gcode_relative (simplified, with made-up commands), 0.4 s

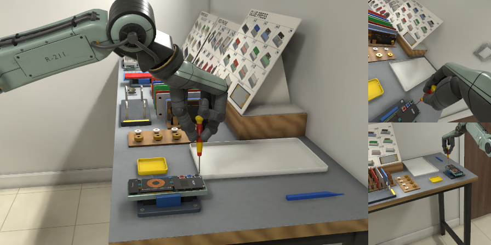R 629 -213 148, 9 2 -100, 100 2 9, 1, tips 21 45 148, 31 67 151, 8 62 149, -13 51 69. Base. Camera 245 -787 425, 49 80 -35, 85 -52 0

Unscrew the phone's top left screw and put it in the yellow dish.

G91 G1 X0.2 Y3.2 Z-0.5 A0.0 B0.4 C-25.4 S0.0
